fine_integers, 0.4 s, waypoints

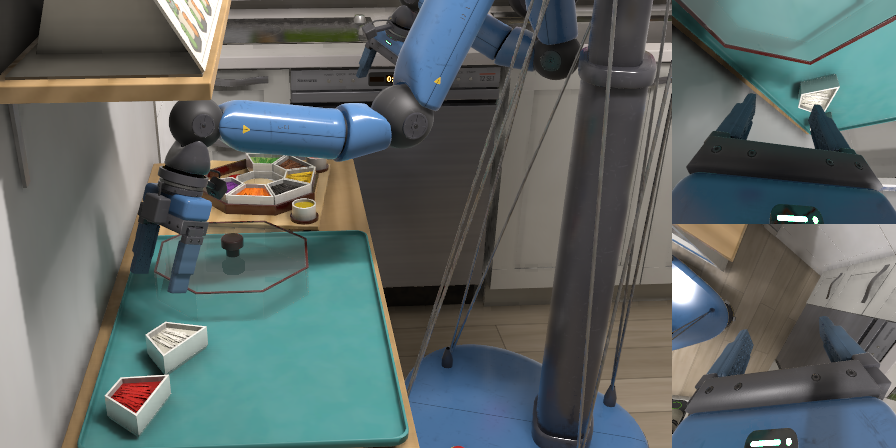R 359 -275 916, 35 -8 -93, 81 -48 34, 94. L 497 577 877, 17 36 -92, -89 45 1, 75. Base. Camera -9 1533 1479, 22 -87 -44, -97 -25 0
35929,-27464,91633,24761,14486,3899,9400,49696,57689,87720,-14579,23698,3074,7518,0,0,0

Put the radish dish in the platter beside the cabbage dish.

35902,-27457,91649,24757,14481,3897,9400,45727,62769,84937,-15816,22348,3758,7518,-5,-4,-2
